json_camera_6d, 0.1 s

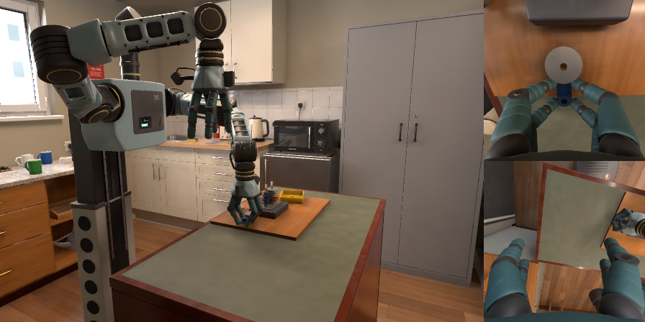R -67 -69 699, 1 98 18, 27 -17 95, 112, tips 19 -66 131, 19 66 131, -19 66 131, -19 -66 131. L 11 187 1010, 1 98 18, 87 8 -49, 16, tips 18 16 131, 19 -17 131, -19 -16 131, -19 17 131. Base. Camera 1253, -1 -98 -18
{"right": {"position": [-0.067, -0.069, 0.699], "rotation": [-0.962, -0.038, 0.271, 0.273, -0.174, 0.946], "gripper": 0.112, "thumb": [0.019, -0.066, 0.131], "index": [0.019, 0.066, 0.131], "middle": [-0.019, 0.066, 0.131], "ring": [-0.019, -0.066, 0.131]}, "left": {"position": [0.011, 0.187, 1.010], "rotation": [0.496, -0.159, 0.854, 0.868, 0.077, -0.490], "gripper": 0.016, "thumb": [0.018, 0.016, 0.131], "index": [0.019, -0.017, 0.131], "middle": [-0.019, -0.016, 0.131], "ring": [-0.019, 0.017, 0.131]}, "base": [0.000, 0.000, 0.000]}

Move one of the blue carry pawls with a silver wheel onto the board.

{"right": {"position": [-0.066, -0.069, 0.699], "rotation": [-0.962, -0.038, 0.270, 0.273, -0.174, 0.946], "gripper": 0.112, "thumb": [0.019, -0.066, 0.131], "index": [0.019, 0.066, 0.131], "middle": [-0.019, 0.066, 0.131], "ring": [-0.019, -0.066, 0.131]}, "left": {"position": [0.011, 0.187, 1.010], "rotation": [0.495, -0.159, 0.854, 0.869, 0.076, -0.490], "gripper": 0.003, "thumb": [0.018, 0.016, 0.131], "index": [0.019, -0.018, 0.131], "middle": [-0.019, -0.016, 0.131], "ring": [-0.019, 0.018, 0.131]}, "base": [0.000, 0.000, 0.000]}
